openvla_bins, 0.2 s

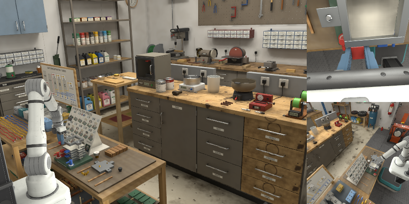R -632 274 1913, 5 95 30, 72 17 -67, 25. Base. Camera 954, -5 -96 -29

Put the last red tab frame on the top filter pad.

128 132 129 128 128 128 0 128 128 128
